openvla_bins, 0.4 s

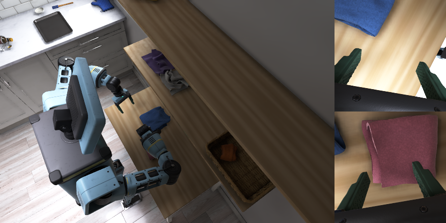R -115 218 1464, 11 48 87, 54 71 -46, 70. L -278 -31 1504, 30 69 65, -68 64 -36, 90. Base. Camera 2236, -1 -50 -87

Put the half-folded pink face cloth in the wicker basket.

138 140 106 134 123 128 172 128 128 128 128 128 128 209 128 128 128
